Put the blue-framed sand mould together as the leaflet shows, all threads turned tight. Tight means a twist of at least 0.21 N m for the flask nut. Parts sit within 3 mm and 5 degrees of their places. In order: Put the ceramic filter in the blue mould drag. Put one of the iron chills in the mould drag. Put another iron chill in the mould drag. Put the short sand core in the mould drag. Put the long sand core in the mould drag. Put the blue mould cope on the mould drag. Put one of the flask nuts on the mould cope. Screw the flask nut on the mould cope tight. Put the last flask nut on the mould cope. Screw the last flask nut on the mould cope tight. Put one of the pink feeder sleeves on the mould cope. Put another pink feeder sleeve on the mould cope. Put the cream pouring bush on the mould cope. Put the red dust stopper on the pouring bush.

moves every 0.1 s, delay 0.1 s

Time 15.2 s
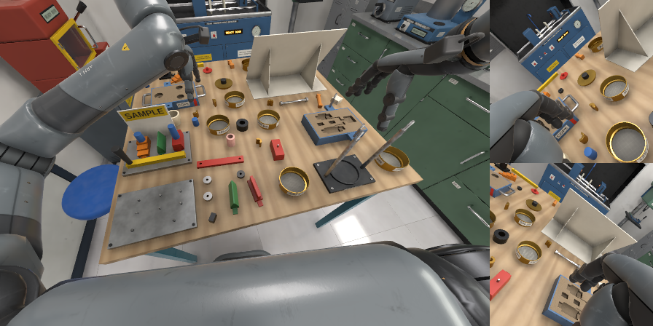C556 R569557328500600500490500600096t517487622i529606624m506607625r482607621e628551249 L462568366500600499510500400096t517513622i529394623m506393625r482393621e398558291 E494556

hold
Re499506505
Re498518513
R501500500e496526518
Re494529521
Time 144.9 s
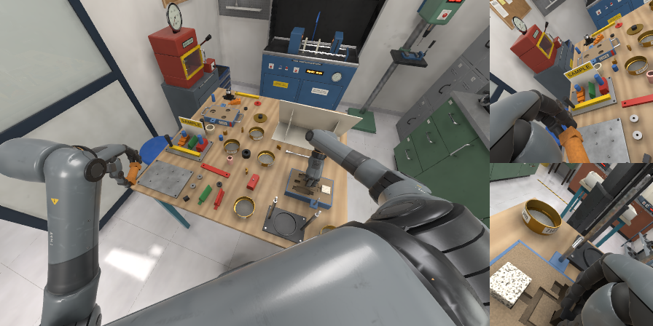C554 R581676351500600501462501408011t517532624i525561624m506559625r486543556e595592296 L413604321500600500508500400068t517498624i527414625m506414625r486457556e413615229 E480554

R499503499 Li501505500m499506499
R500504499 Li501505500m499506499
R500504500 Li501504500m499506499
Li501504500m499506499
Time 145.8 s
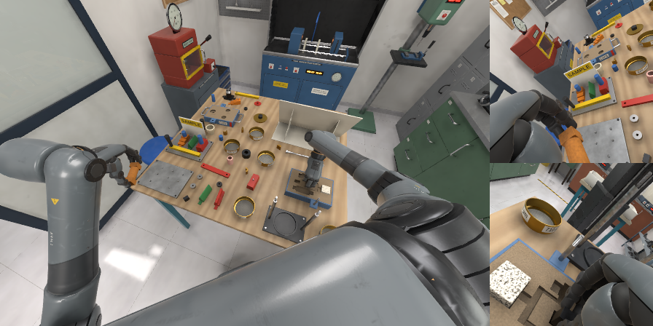C553 R581677352500600501462501407011t517532624i525561624m506559624r486543556e595593297 L414605321500600500508500400068t517498624i527414625m506414625r486457556e414615230 E480554

R501502502499499500500 Li501504500m499506500
R500502502499497500500t500512497i500496499 Li501504500m499506499
R499502501500499500500 Li501504500m499506499
R499502500500505500500 Li501504500m499505499
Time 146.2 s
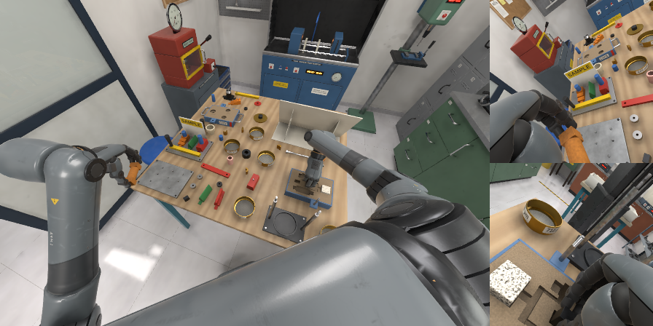C553 R581676352500600500464500407011t517533624i525561625m506559624r486543556e594593297 L414605321500600500508500400068t517498624i527414625m506414625r486457556e414615229 E480554

R499502499500506500500 Li501504500m499505500
R500502498500501500500 Li501504500m499505500
R501502498500496500500 Li501504500m499505499
R502502498500494500500 Li501504500m499506499
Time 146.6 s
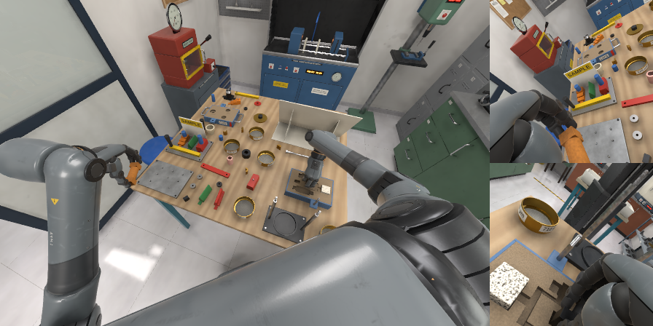C553 R581677351500600501461501408011t517532624i525561625m506559624r486543556e595593296 L413604321500600500508500400068t517498624i527414625m506414625r486457556e413615229 E480554

R502502499500498500500 Li501504500m499506499
R502502501500505500500 Li501504500m499506500
R502502502499506500500 Li501504500m499506500
R501502502499501500500 Li501504500m499506499
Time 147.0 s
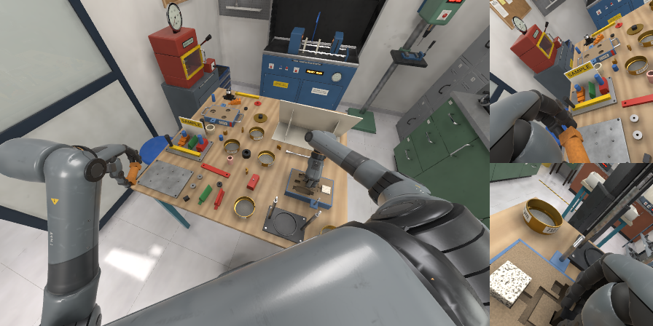C553 R582677352500600501460501408011t516533624i525561625m506560624r486543556e595593296 L414605321500600500508500400068t517498624i527414625m506414625r486457556e414615229 E480554

R501502501500497500500 Li501504500m499506499
R500502500 Lt500489500i501504500m499506499
Li501504500m499505499
R500503500 Li501504500m499505499
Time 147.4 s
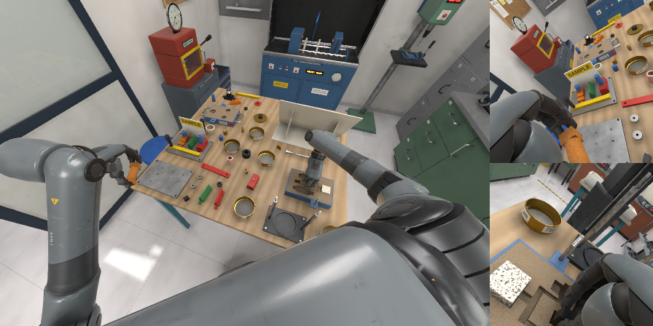C553 R582676352500600501462501407011t517533624i525561625m506560624r486543556e595593296 L414605321500600500508500400068t517498624i527414625m506414625r486457556e414615229 E480554

R500504500 Li501504500m499506499
Li501505500m499506499
Li501505501m499506500
Li501505501m499506500
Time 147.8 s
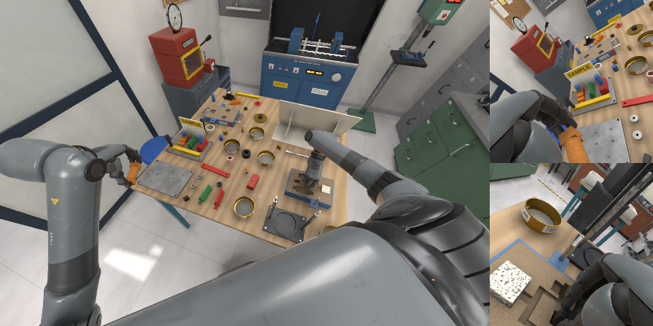C553 R582677352500600501462501407011t517533624i525561625m506560624r486543556e595593297 L414604321500600500508500400068t517498624i527414625m506414624r486457556e414615230 E480554

Li501505500m499506500
R501503500 Li501505499m499506499
R502502502 Li501505499m499506499
R501502503500499500500 Li501504500m499506499
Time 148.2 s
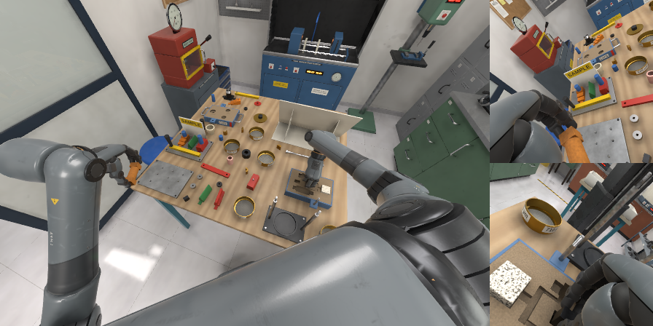C553 R582677352500600501462501407011t517533624i525561625m506560624r486543556e595593297 L414605321500600500508500400068t517498624i527414625m506414625r486457556e414615230 E480554

R500502503500496500500 Li501504501m499506500
R499502502 Li501504501m499506500
R498502501500502500500 Li501505500m499506499
R498502499500506500500 Li501505500m499506499
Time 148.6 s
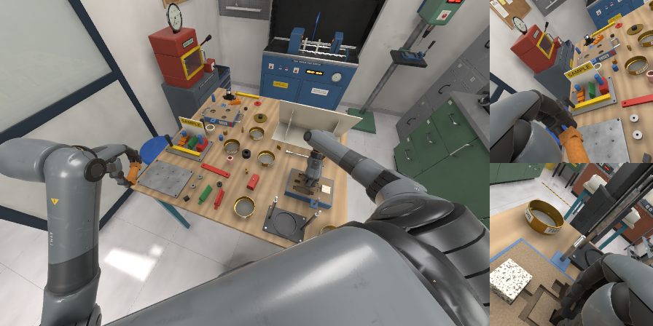C553 R581676352500600500465500406011t517533624i525562625m506560624r486543556e594593297 L414604321500600500508500400068t517498624i527413625m506414625r486457556e414615230 E480554

R498502498500507500500 Li501505500m499506499
R499502497 Li501504500m499506499
R500502497500498500500 Li501504500m499506499
R501502497500494500500 Li501504500m499506499
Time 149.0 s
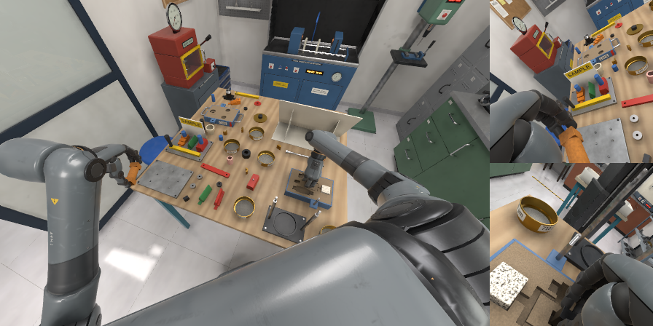C554 R581677351500600501459501409011t517532624i525561625m506559624r486543556e595593296 L413604321500600500508500400068t517498624i527414625m506414625r486457556e413615229 E480554

R502502497499493500500 Li501505500m499506500
R503502498 Li501505500m499506500
R503502500500502500500 Li501505500m499506499
R503501501500506500500 Li501504500m499506499
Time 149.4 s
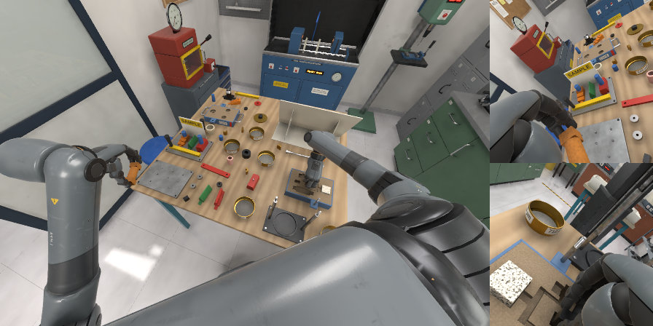C554 R582677351500600500465500406011t517532624i525561625m506559624r486543556e595593296 L414605321500600500508500400068t517498624i527414625m506414625r486457556e414615229 E480554

R502501502500507500500 Li501504500m499506499
R501501503 Li501504500m499506499
R500501504500498500500 Li501505500m499506499
R499501503500496500500 Li501505500m499506499
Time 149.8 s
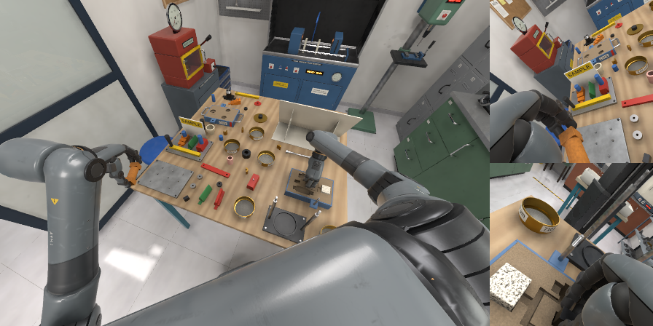C553 R582677352500600500459500409011t516533624i525561625m506560624r486543556e594593297 L414604321500600500508500400068t517498624i527413625m506414625r486457556e414615230 E480554

R499501501 Li501504500m499506499
R499502500 Li501504500m499506499
Li501504500m499506500
R499502500 Li501505500m499506500
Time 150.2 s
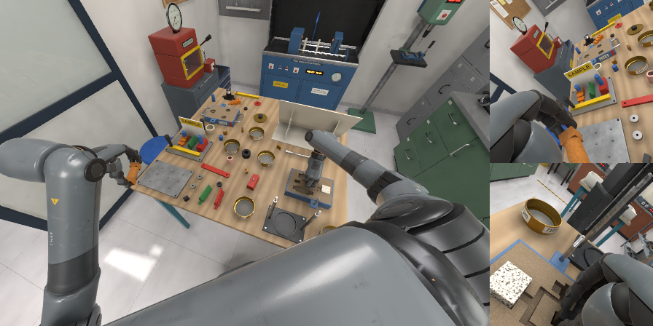C553 R582677351500600500462500408011t516533624i525561625m506560624r486543556e595593296 L414604321500600500508500400068t517498624i527413625m506414625r486457556e413615229 E480554

Li501505500m499506499
Li501505500m499506499
Li501504500m499506499
Li501504500m499506499
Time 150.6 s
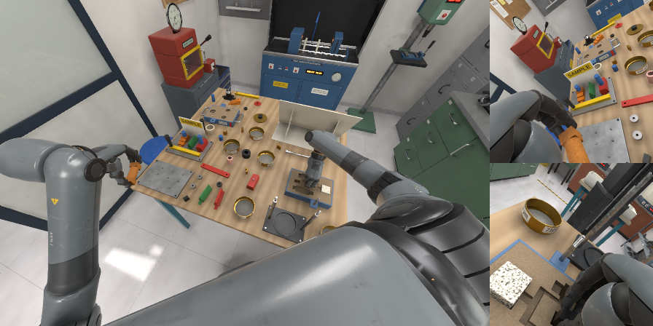C553 R582677351500600500462500408011t516533624i525561625m506560624r486543556e595593296 L414604321500600500508500400068t517498624i527414625m506414625r486457556e413615229 E480554

R500498501 Li501504500m499506499
R501491502 Li501505500m499506499
R505485503 Li501505500m499506499
R509484505 Li501504500m499506499
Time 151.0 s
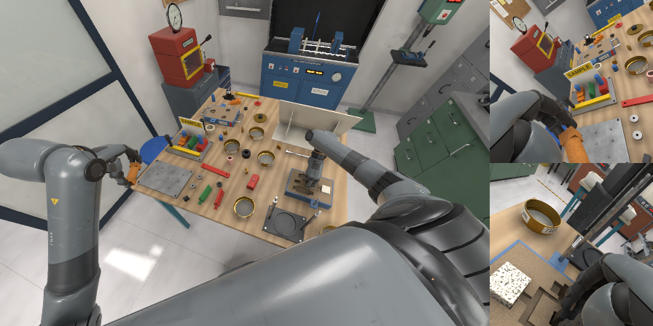C554 R582675351500600500462500408011t516533624i525561625m506560625r486543556e595592296 L413605321500600500508500400068t517498624i527414625m506414625r486457556e413615229 E480554

R509488505 Li501504500m499506499
R505494502 Li501504500m499506500
Li501505500m499506500
Li501505500m499506499
